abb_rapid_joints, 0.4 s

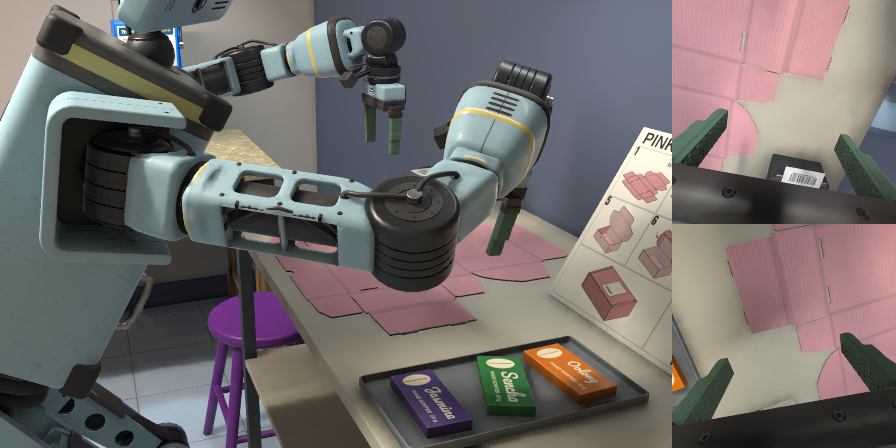R joints 110 40 -60 86 95 -106 48, 555 -222 146, -10 25 -96, 2 97 25, 110. L joints 126 33 -80 78 92 -105 46, 593 221 173, 0 1 -100, 0 100 1, 110. Torso joints 359. Base. Camera 33 -1086 494, 31 89 -33, 94 -34 -1
T_ROB_R: MoveAbsJ [109.8,39.6,-59.9,85.7,95.0,-106.2,47.5], vmax, fine, tool0;
T_ROB_R: g_MoveTo 110.0;
T_ROB_L: MoveAbsJ [126.4,33.4,-79.9,78.4,91.9,-104.7,45.8], vmax, fine, tool0;
T_ROB_L: g_MoveTo 110.0;
Set_torso [359.3];
Set_base [0.0,0.0,0.0];

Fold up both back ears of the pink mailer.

T_ROB_R: MoveAbsJ [119.6,33.3,-71.5,80.3,92.4,-105.1,47.8], vmax, fine, tool0;
T_ROB_L: MoveAbsJ [126.3,33.4,-80.0,78.4,91.9,-104.6,45.9], vmax, fine, tool0;
Set_torso [360.3];
Set_base [0.0,-0.2,0.0];
